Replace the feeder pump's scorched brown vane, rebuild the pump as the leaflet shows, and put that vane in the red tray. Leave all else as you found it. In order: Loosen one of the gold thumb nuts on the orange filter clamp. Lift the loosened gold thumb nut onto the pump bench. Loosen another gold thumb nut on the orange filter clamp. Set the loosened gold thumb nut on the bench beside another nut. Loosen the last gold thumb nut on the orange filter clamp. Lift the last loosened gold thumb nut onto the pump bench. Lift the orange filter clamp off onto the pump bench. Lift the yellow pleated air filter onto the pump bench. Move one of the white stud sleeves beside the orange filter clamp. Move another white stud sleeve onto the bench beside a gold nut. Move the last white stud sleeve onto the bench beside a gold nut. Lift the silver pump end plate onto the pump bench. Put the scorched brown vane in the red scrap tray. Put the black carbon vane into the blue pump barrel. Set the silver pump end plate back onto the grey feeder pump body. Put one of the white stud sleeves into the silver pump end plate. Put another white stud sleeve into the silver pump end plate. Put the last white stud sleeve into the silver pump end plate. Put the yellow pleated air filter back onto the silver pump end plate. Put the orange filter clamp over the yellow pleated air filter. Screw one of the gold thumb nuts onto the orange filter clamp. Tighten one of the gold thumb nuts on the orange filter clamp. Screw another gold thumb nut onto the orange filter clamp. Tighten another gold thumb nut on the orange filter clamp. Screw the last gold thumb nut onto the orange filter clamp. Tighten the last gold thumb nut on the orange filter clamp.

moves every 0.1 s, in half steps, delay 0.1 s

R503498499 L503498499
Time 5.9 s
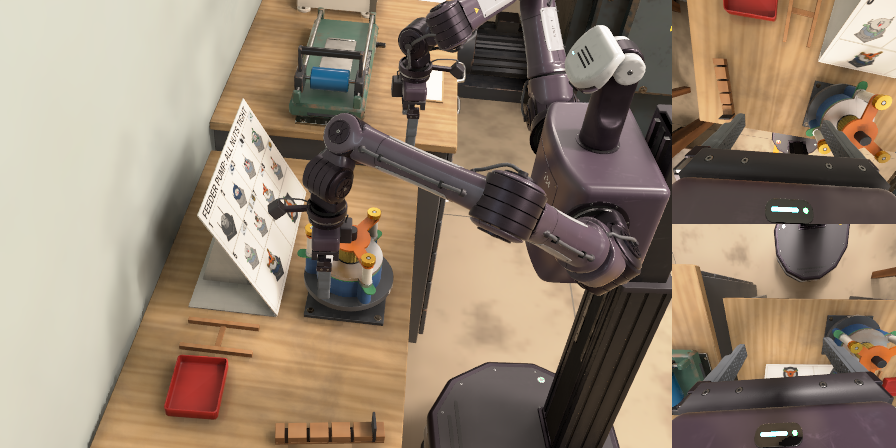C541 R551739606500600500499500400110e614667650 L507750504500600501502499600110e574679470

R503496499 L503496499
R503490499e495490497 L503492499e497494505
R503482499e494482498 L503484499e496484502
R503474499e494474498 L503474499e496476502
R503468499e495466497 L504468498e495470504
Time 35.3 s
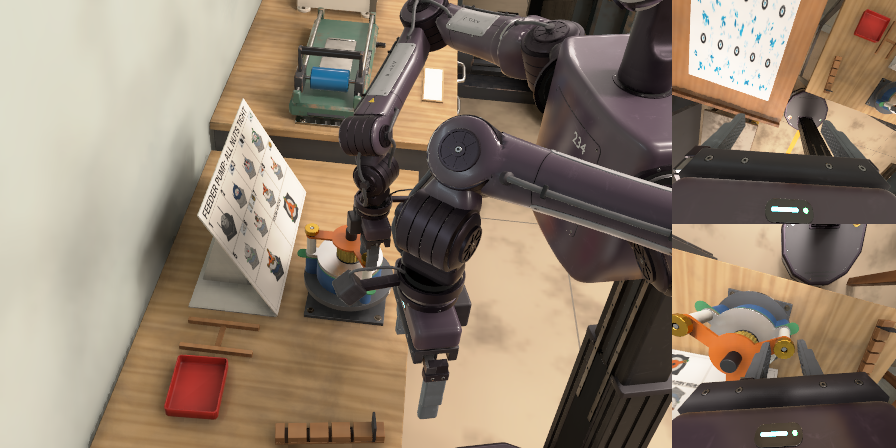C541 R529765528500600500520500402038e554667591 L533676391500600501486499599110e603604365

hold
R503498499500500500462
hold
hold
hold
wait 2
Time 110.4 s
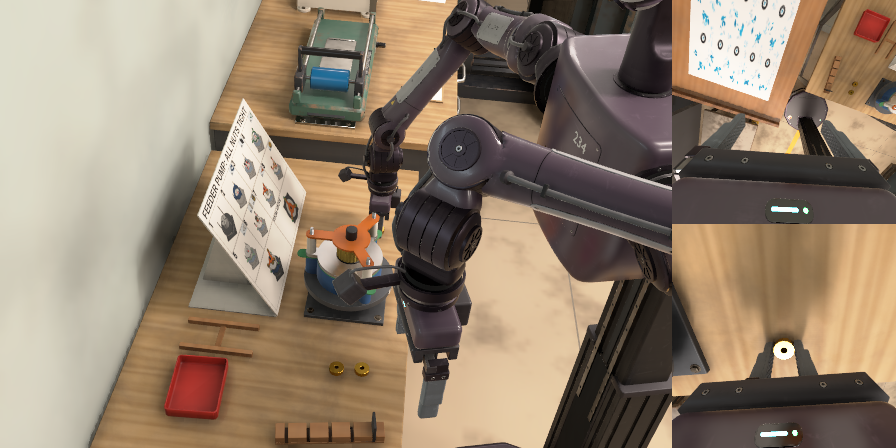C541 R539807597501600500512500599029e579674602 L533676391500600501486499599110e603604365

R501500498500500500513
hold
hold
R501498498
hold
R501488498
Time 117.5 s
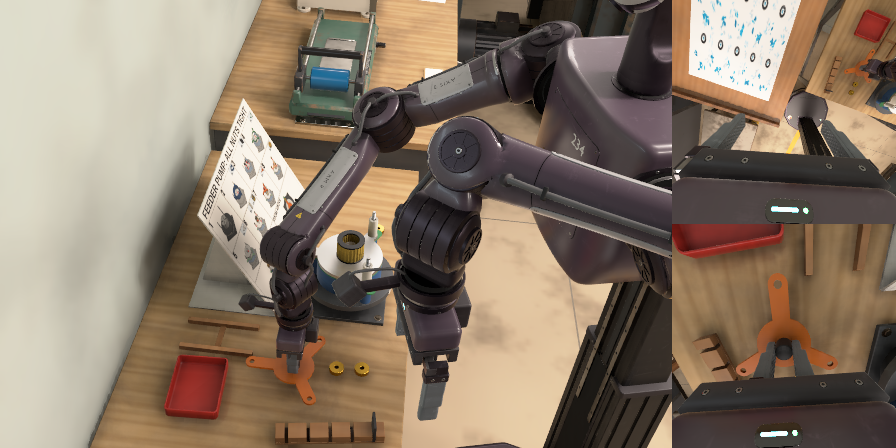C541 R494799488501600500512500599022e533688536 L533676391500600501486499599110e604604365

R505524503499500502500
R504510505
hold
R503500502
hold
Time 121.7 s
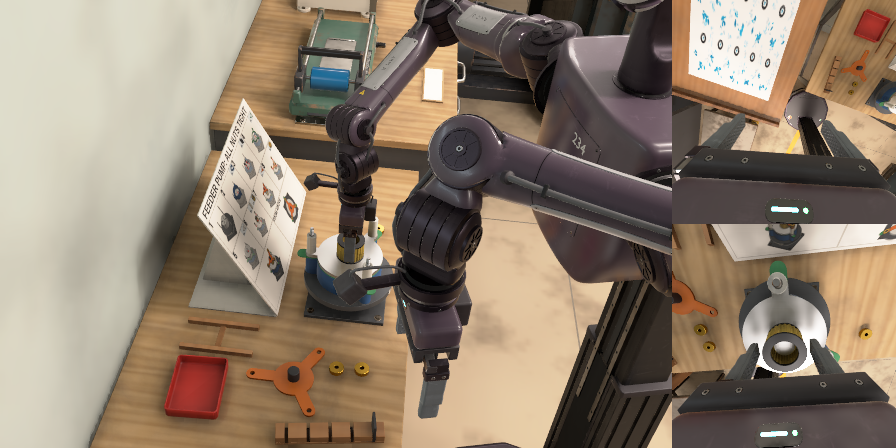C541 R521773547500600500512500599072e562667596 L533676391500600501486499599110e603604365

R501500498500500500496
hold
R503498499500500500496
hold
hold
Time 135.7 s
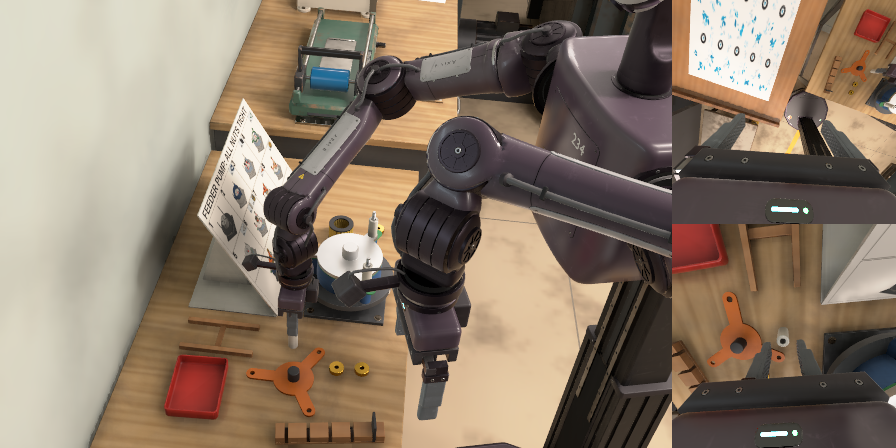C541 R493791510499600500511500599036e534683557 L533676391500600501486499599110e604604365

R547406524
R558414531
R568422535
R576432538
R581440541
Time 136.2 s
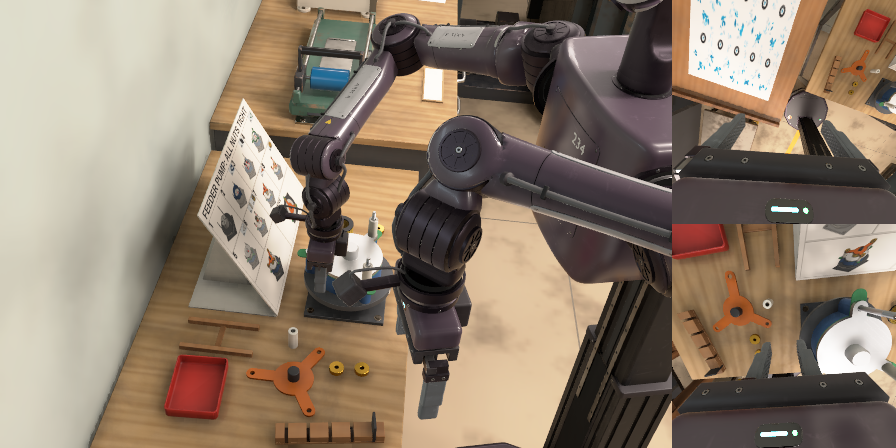C541 R508767517499600500511500599036e540671576 L533676391500600501486499599110e604604365

R585454542
R582470540
R563496532
R542522520
R522550510
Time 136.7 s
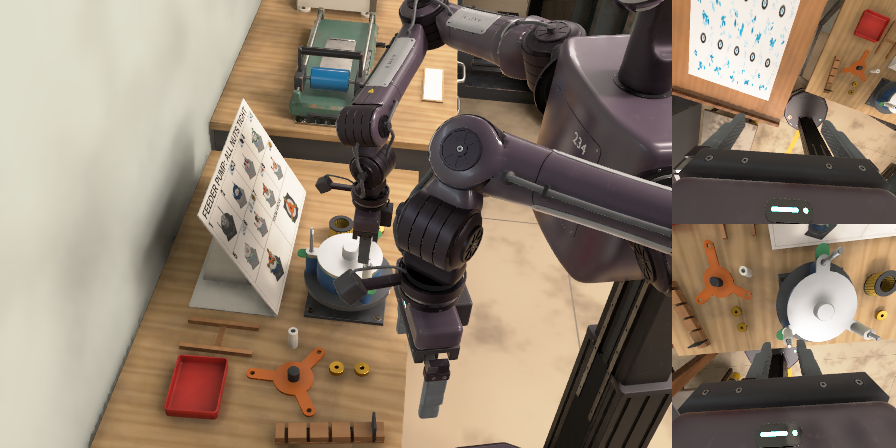C541 R527759527499600500512500599036e553666591 L533676391500600501486499599110e603604365

R508566503e492520487
R502558501
R500536500
R504518501
hold
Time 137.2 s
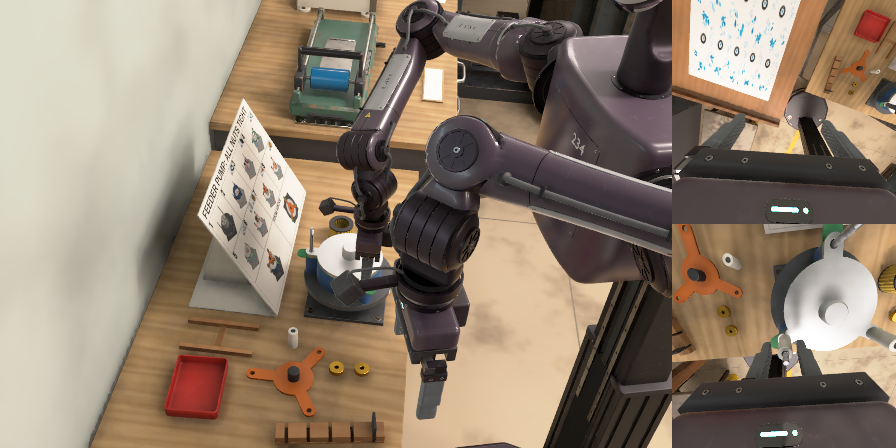C541 R529773528500600500511500599036e553670590 L533676391500600501486499599110e603604365

hold
hold
hold
hold
hold
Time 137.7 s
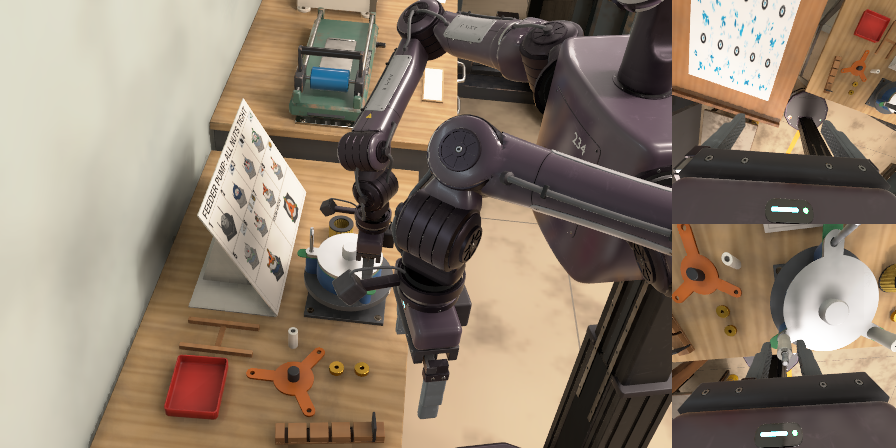C541 R529773528500600500511500599036e553671590 L533676391500600501486499599110e603604365

R503498499500500500464
hold
hold
hold
hold
hold
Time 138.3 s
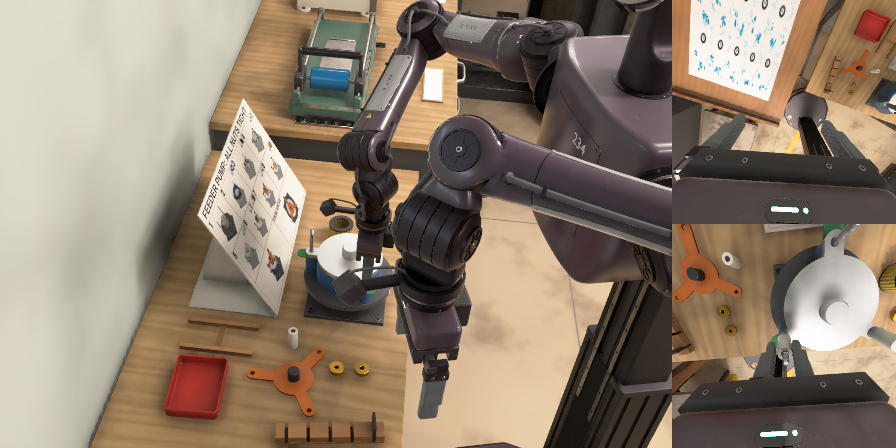C541 R529773528500600500512500599019e553671589 L533676391500600501486499599110e603604365

hold
hold
R501490498
R501474498
R501450498
R501426498
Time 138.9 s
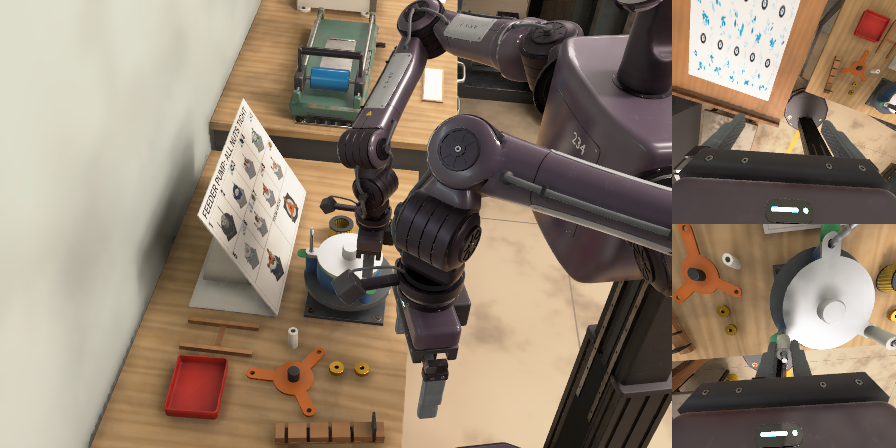C541 R529771528500600500512500599019e553670590 L533676391500600501486499599110e603604365

R501426498
R502446497
R501468498
R501486498
hold
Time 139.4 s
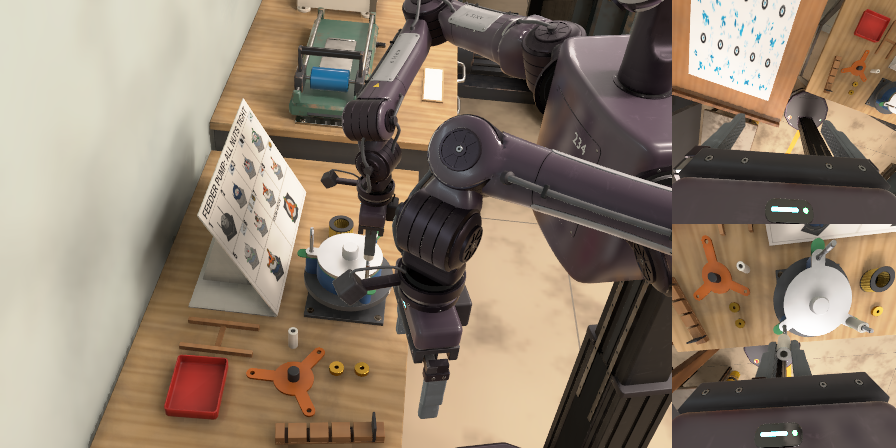C541 R529756528500600500511500599019e555664592 L533676391500600501486499599110e603604365

hold
hold
hold
hold
R504486493
R507476486e483484489
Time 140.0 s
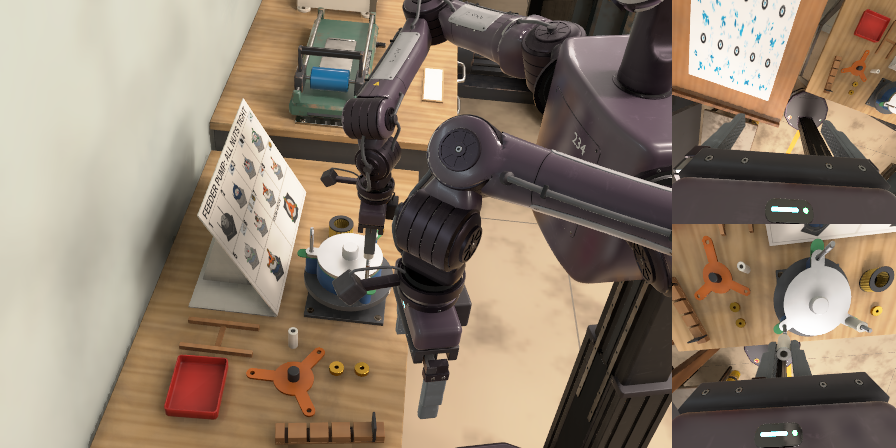C541 R529755528500600500512500599019e555664593 L533676391500600501486499599110e603604365

R515490467e466484475
R521512447e449492457
R527538434e444514444
R529558431e450538438
R529572435e458548436
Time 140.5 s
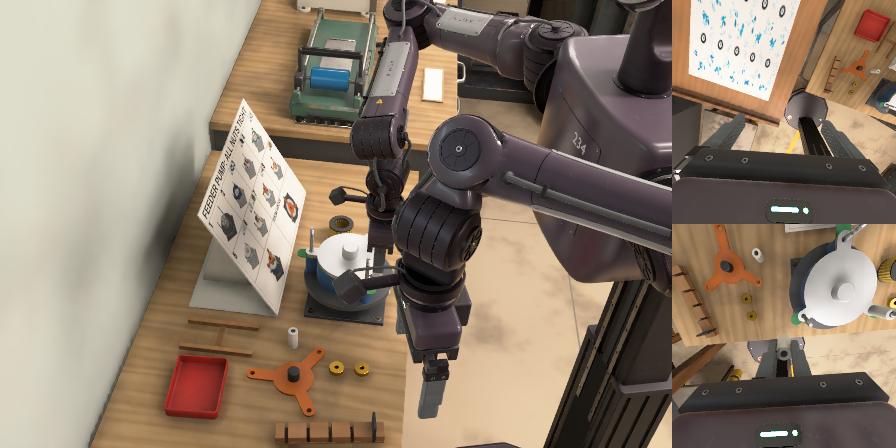C541 R534759514500600500511500599019e545663584 L533676391500600501486499599110e603604365

R524580442
R520586451
R519592460
R515594469
R512594479
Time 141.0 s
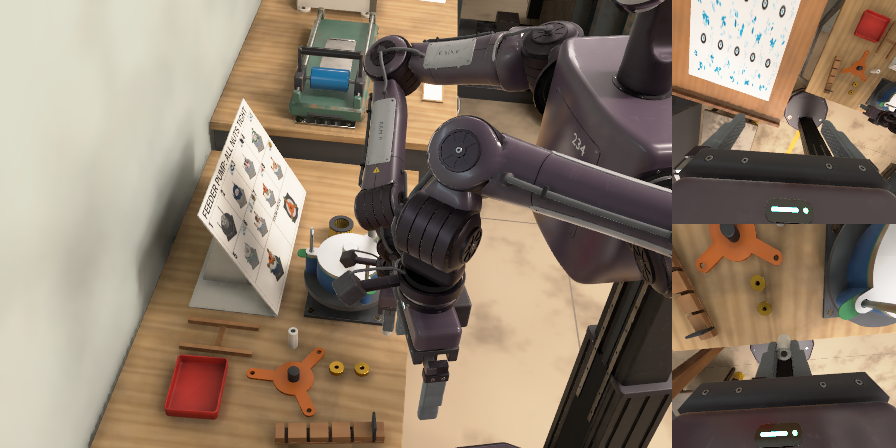C541 R539783500500600500512499599019e537678567 L533676391500600501486499599110e603604365

R507582490
R504566498
R502542501
R502524501
R502510501
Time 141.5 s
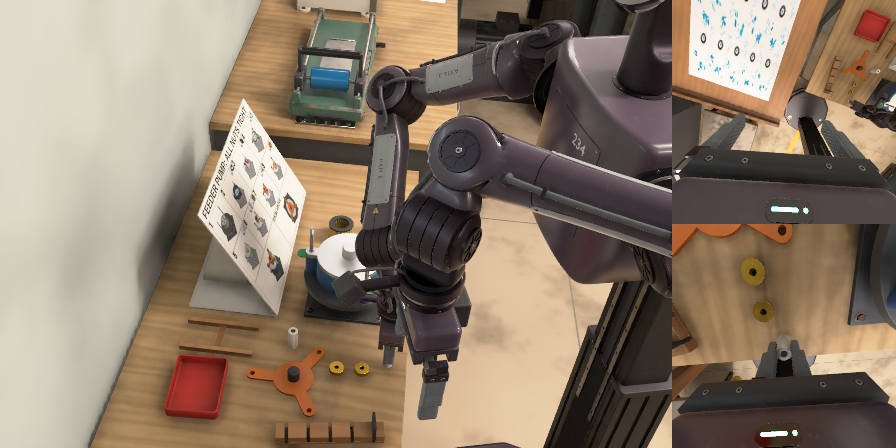C541 R540802497500600500511500599019e539689560 L533676391500600501486499599110e603604365

hold
hold
R501500503500500500517
hold
hold
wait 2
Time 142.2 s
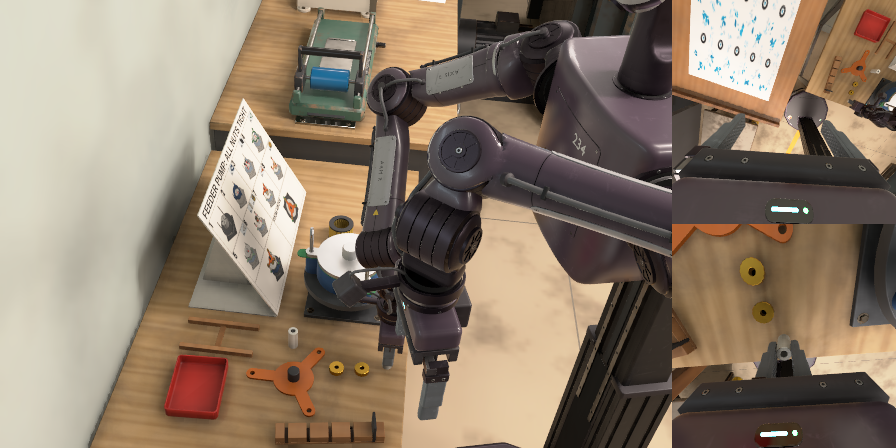C541 R540802497500600500512500599023e539690560 L533676391500600501486499599110e603604365

hold
R503496499
R503480499
R501456503
R500430507
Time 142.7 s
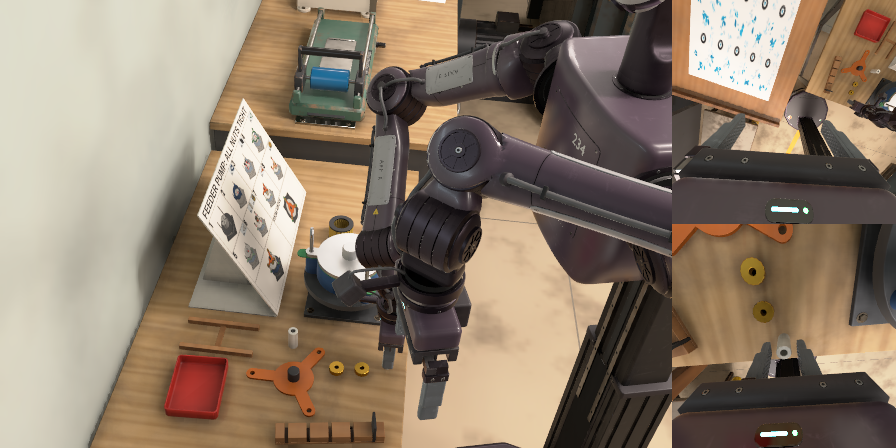C541 R540801497500600500511500599036e539689560 L533676391500600501486499599110e603604365

R500410514
R499404531
R496404545
R495412562
R494424575
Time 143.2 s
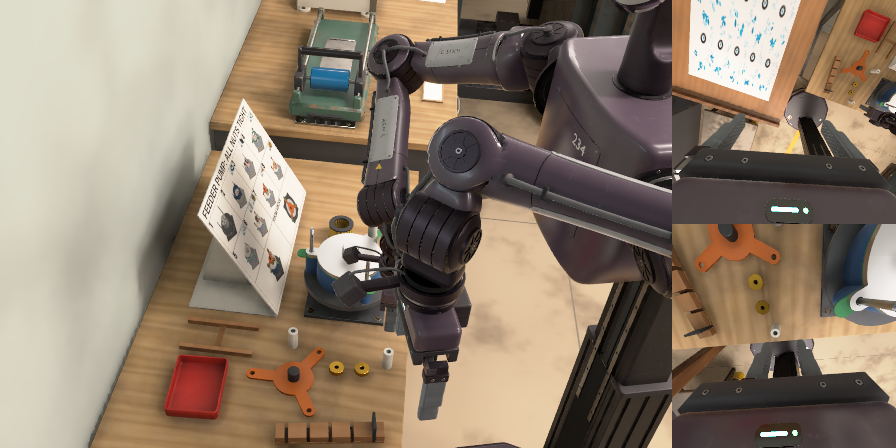C541 R539777504499600500512500599036e540677572 L533676391500600501486499599110e603604365

R491436585
R491444593
R491454600
R490464602
R491474604
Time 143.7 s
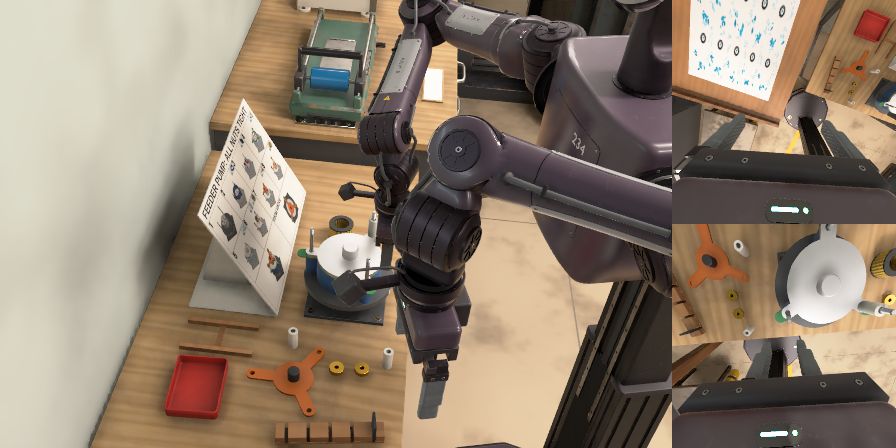C541 R537760527499600500512500599036e556663593 L533676391500600501486499599110e603604365

R491484604
R489496603
R490506599
R492520577
R496536550
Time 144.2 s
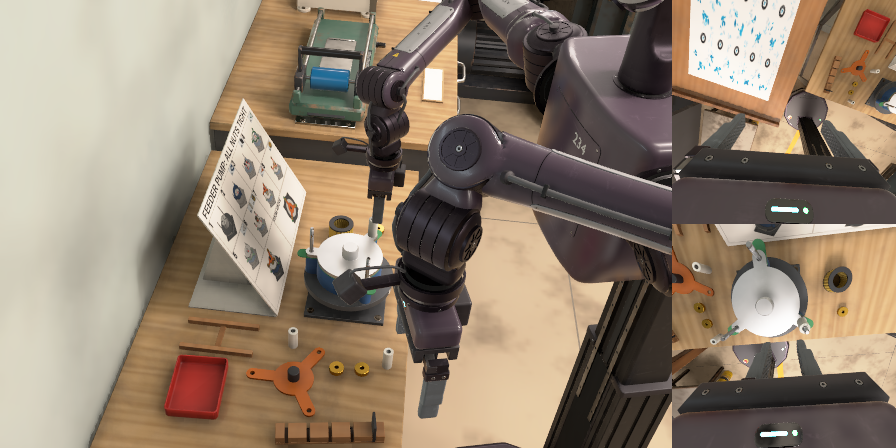C541 R534757556500600500512500599036e579656605 L533676391500600501486499599110e603604365

R498554525
R501564506
R503554499
R504536498
R504516498
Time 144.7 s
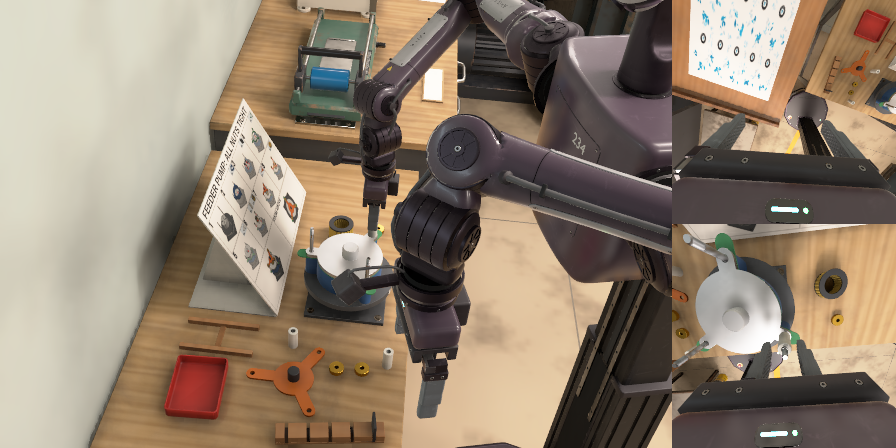C541 R533771563500600500512500599036e577658605 L533676391500600501486499599110e603604365

hold
R503498499
hold
hold
R501500498500500500464
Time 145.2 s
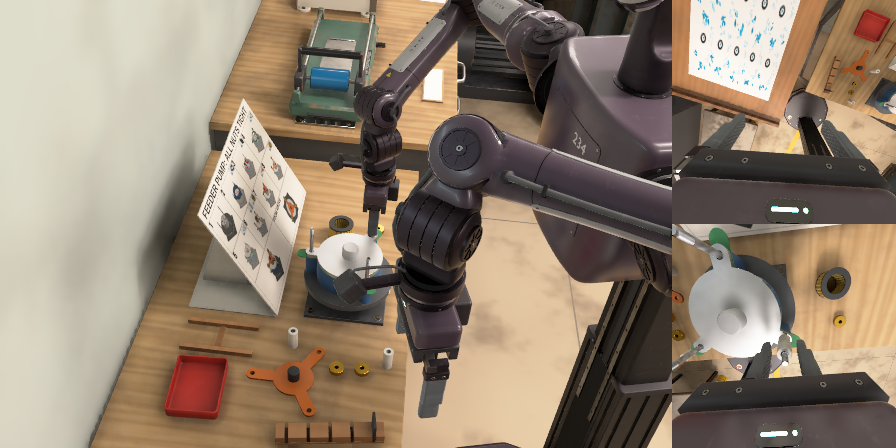C541 R533773563500600500512500599036e576659604 L533676391500600501486499599110e603604365

hold
R503498499
hold
hold
hold
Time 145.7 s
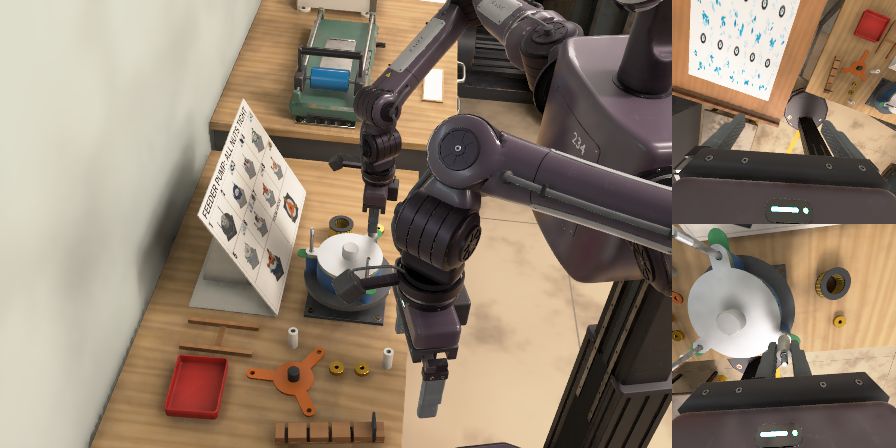C541 R533773563500600500512500599019e576659604 L533676391500600501486500599110e603604365

R501496498
R501480498
R502462497500498500500
R502438497
R501422498
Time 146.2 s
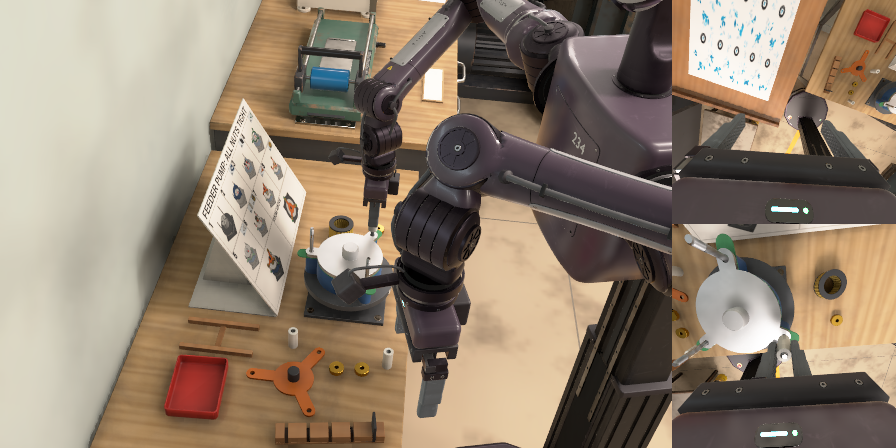C541 R533768563500600500511500599019e578658605 L533676391500600501486500599110e603604365

R502434497
R502458497
R501478498
hold
hold
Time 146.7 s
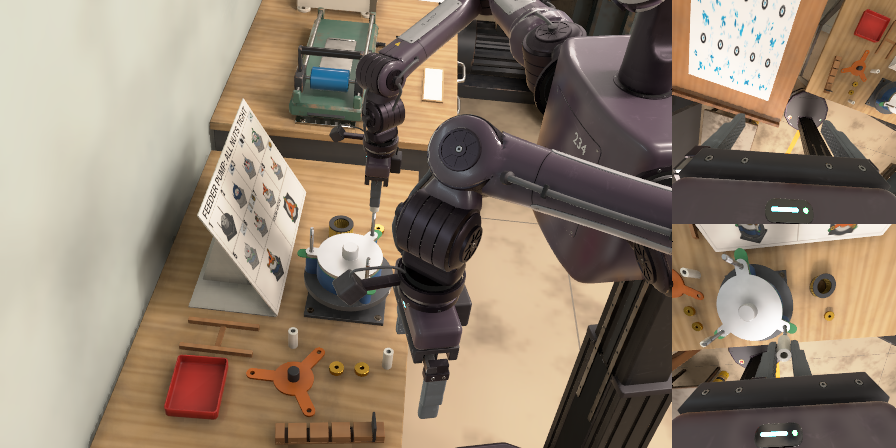C541 R533755563500600500511500599019e583655606 L533676391500600501486499599110e603604365

hold
hold
hold
R507486504
R511478512
R522490529
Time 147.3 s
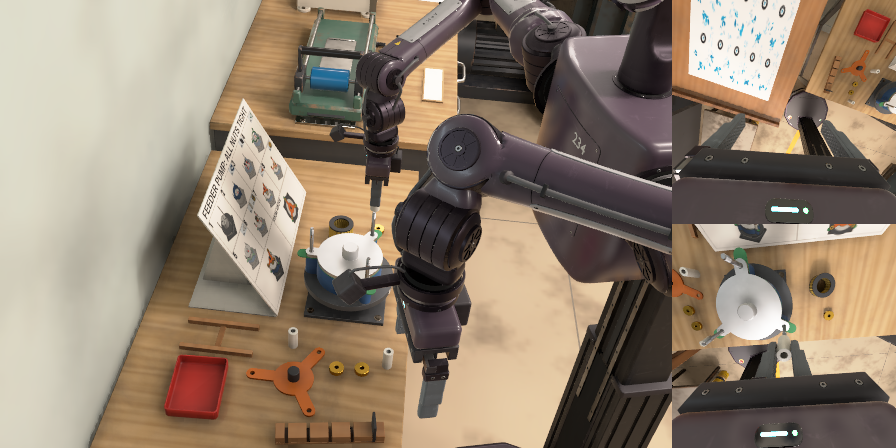C541 R533754564500600500511500599019e584654607 L533676391500600501486499599110e603604365

R534510547
R542538559e547494505 Le497498501
R543560562
R539572557
R538580552
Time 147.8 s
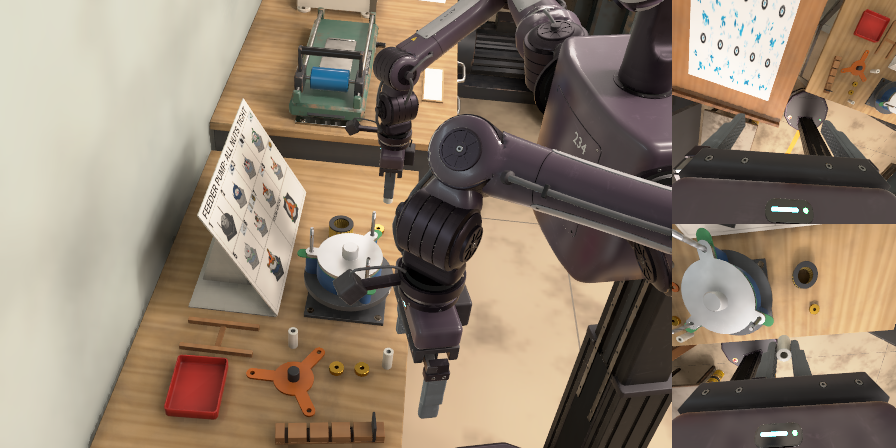C541 R542761576500600500511500599019e596652608 L533676391500600501486499599110e603604365

R531586544
R526590537
R521592526
R517592518
R509582511
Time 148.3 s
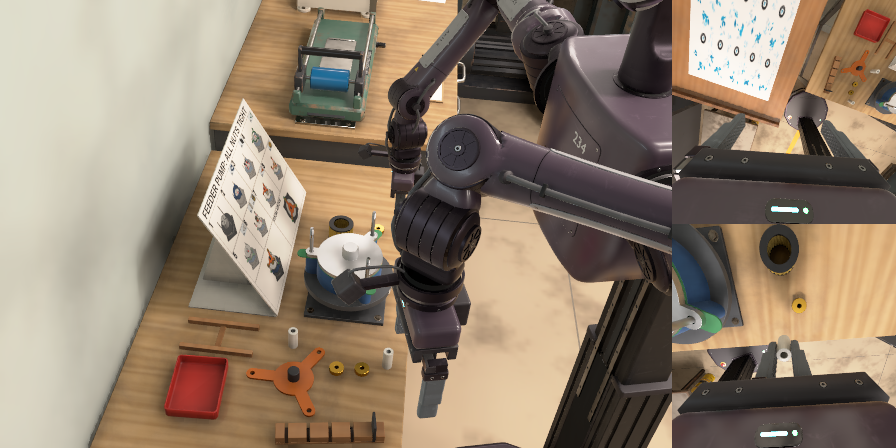C541 R549786588500600500511500599019e588655607 L533676391500600501486499599110e603604365

R505564503
R504542501
R504524498
R502510497
hold
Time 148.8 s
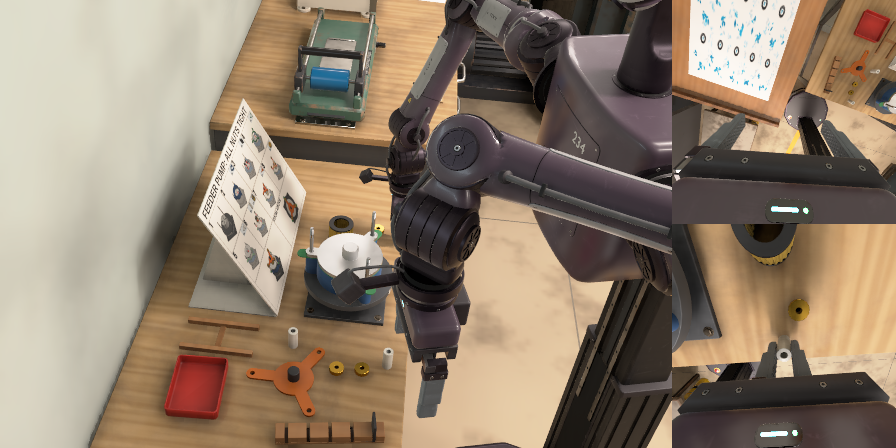C541 R550802590500600500511500599019e577663604 L533676391500600501486500599110e603604365

hold
hold
R503500499500500500529
hold
hold
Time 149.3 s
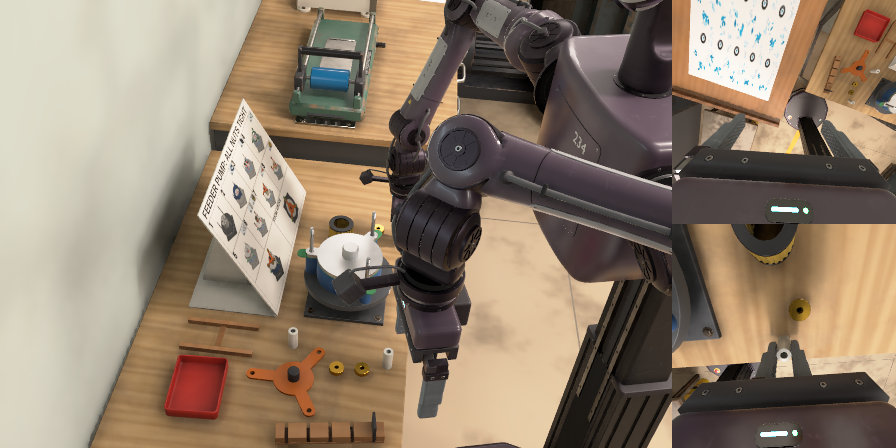C541 R551803590500600500511500599019e577663604 L533676391500600501486499599110e603604365

hold
hold
R501498498
R501494498
R501476498
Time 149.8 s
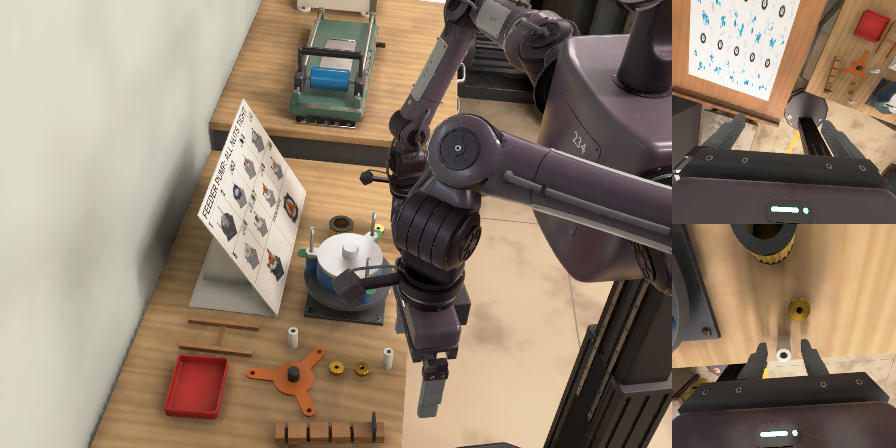C541 R551803590500600500511500599048e577663604 L533676391500600501486500599110e603604365

R501456498
R501430498
R497406493
R493396486
R487398477
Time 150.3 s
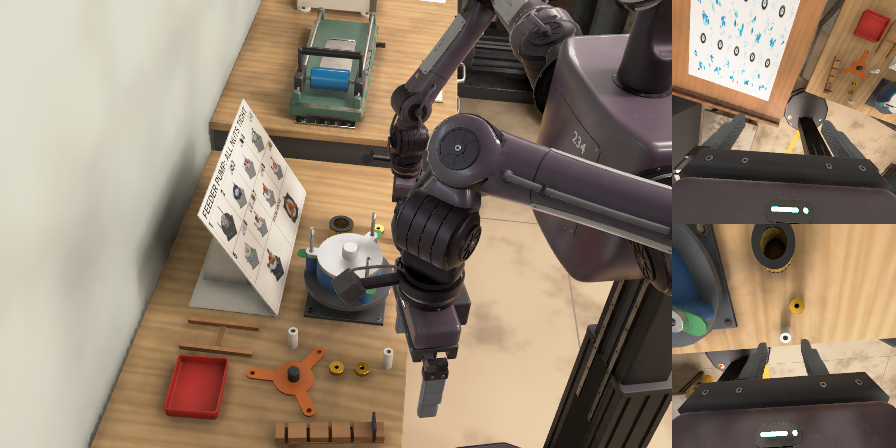C541 R550785589500600500511500599048e588655607 L533676391500600500486500599110e603604365

R478402464
R470408451
R460422440
R453436430
R447454421
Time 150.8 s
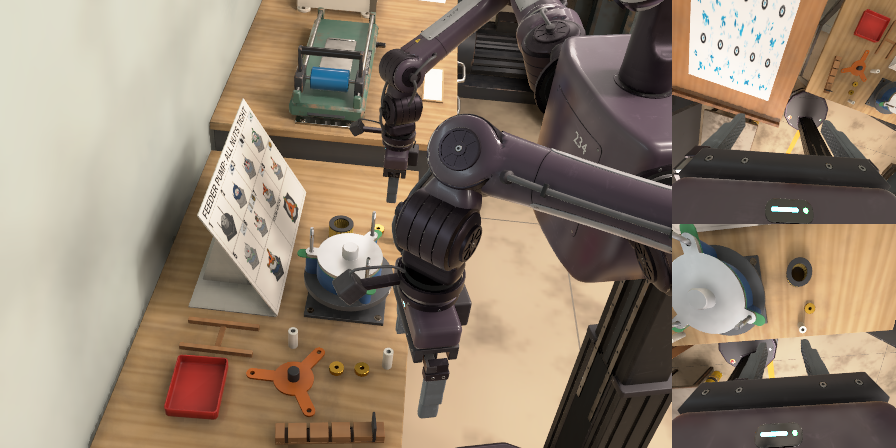C541 R541760576499600500511500599048e596650608 L533676391500600501486500599110e603604365

R442472414
R443494412
R444518415
R452544425e400532460
R463564440e413530457
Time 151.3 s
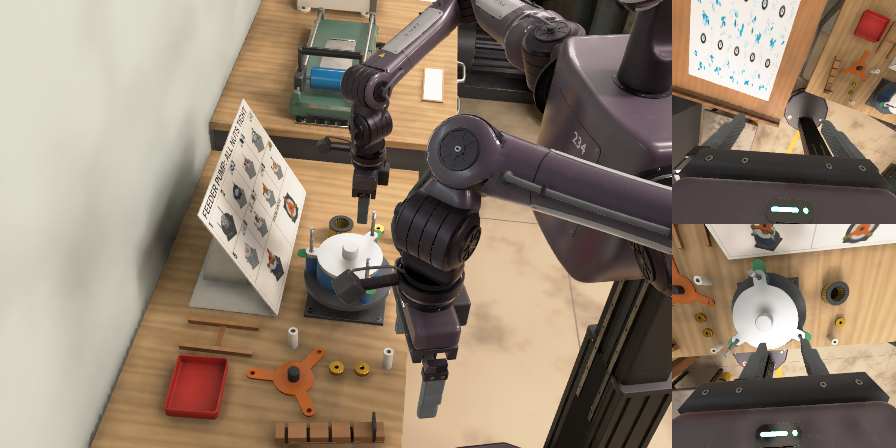C541 R525759553500600500511500599048e574658603 L533676391500600501486500599110e603604365

R478572464
R494572484
R499558497
R503538502
R503518502
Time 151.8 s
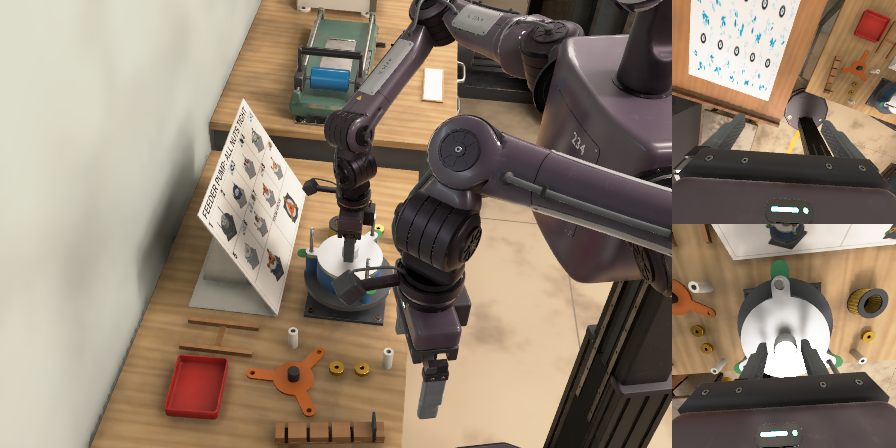C541 R520777546500600500511500599048e559666595 L533676391500600501486499599110e603604365

hold
R501498498
hold
hold
hold
R503498499500500500460
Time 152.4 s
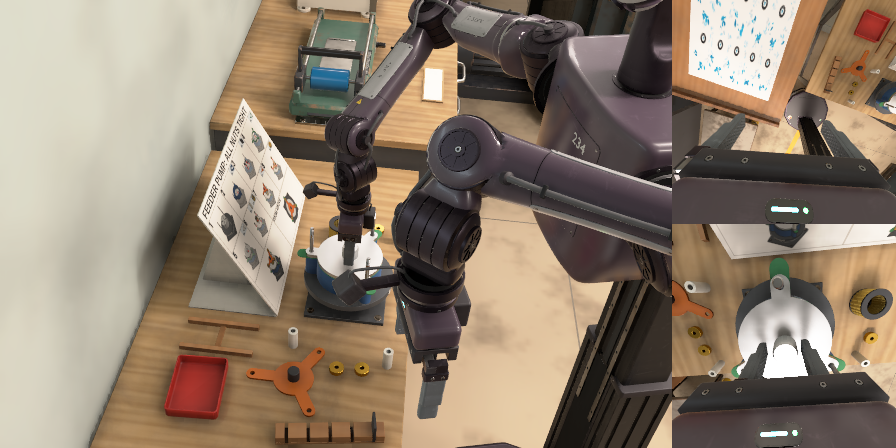C541 R520778546500600500511500599048e559667595 L533676391500600501486499599110e603604365

R503498499500500500460
R503500499500500500460
hold
R502498501500500500460
R501498498500500500490
R501496498500500500490
R501486498500500500490
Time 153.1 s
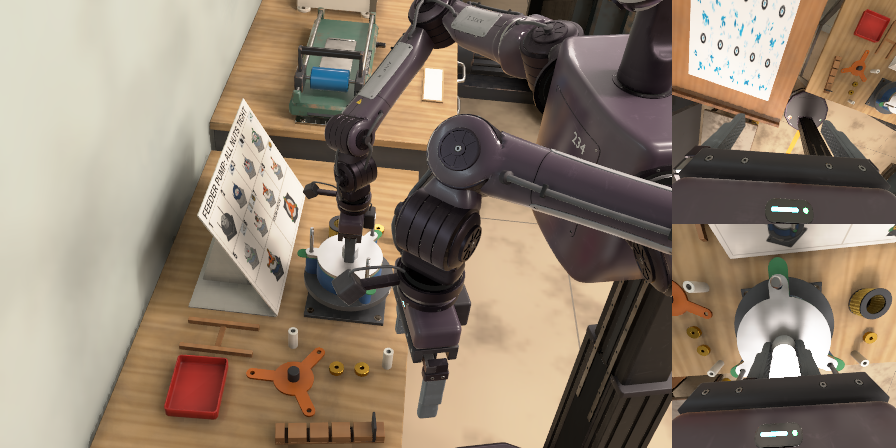C541 R521778547500600500511500599033e559667595 L533676391500600501486499599110e603604365

R501470498
R501450498
R502436497
R502428497
R501432498
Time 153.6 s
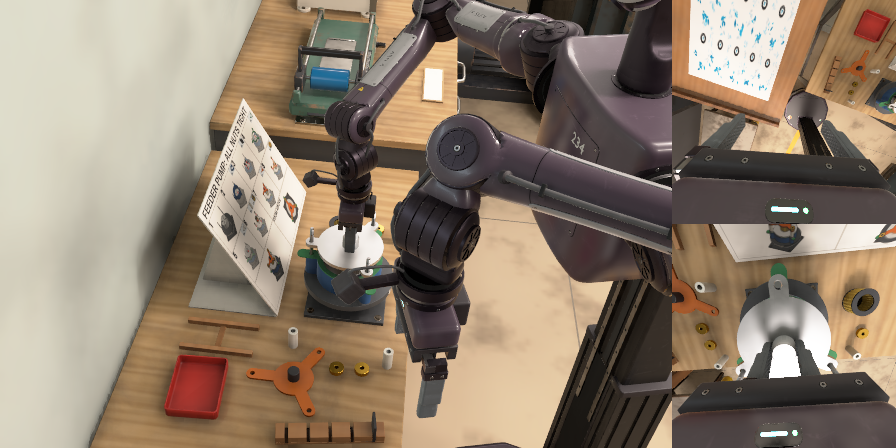C541 R521769547500600501511499599033e561664597 L533676391500600501486500599110e603604365

R501450498
R504470498
R501484498
hold
hold
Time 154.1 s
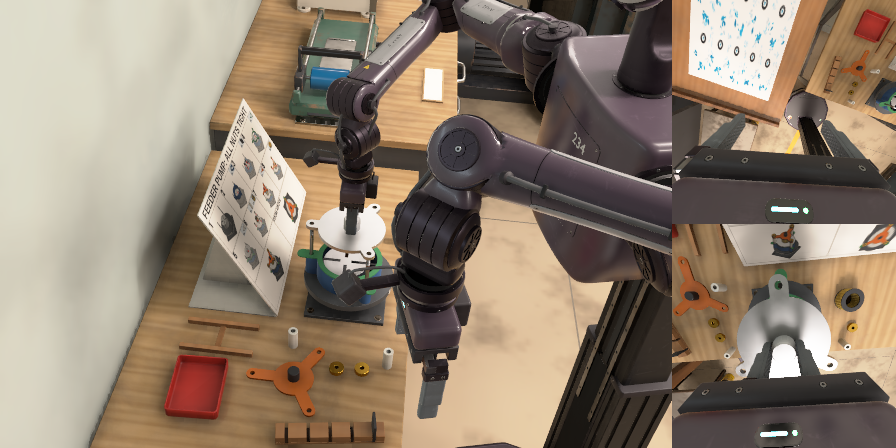C541 R520758546500600500511500599033e563660599 L533676391500600501486499599110e603604365

hold
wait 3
R504496501
hold
hold
hold
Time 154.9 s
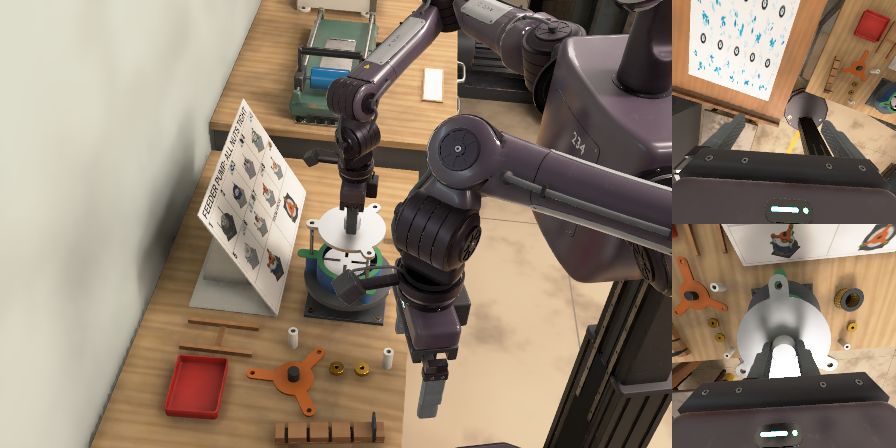C541 R521758547500600500511500599033e564660599 L533676391500600501486499599110e603604365

R503490514
R502482533
R505478558
R505480580
R505484594499502502500
